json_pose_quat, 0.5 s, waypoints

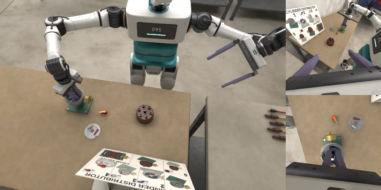R 472 -395 106, 0 0 -100, 94 -33 0, 14. L 384 284 310, 18 -74 -65, -80 -49 34, 128. Camera 883 10 903, -50 -6 -86, -11 99 0
{"right": {"position": [0.472, -0.395, 0.106], "rotation": [0.002, -0.816, -0.578, -0.001], "gripper": 0.014}, "left": {"position": [0.384, 0.284, 0.310], "rotation": [0.328, 0.822, -0.383, 0.264], "gripper": 0.128}}

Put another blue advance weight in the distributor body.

{"right": {"position": [0.472, -0.395, 0.105], "gripper": 0.029}}
